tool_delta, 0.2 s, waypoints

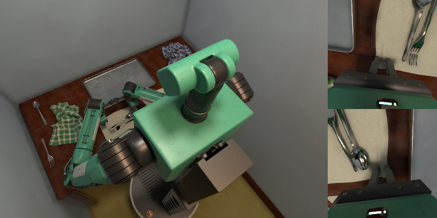R -109 1183 667, 0 100 0, -56 0 83, 19. L -278 1183 553, 0 100 1, 56 0 -83, 22. Base. Camera 1996, 8 87 49, 100 -9 0

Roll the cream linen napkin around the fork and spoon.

R500497503500500500500 L500503503500500500497 B500500500
